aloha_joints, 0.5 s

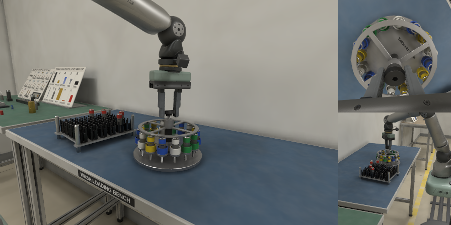R joints -55 28 -74 106 29 69 94, 490 -19 133, 0 0 -100, -84 55 0, 34. Torso joints 436. Camera 63 -293 243, 82 53 -21, 55 -84 3
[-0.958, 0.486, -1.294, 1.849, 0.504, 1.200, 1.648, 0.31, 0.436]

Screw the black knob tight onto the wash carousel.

[-1.013, 0.633, -1.458, 1.852, 0.658, 1.278, 2.244, 0.45, 0.437]
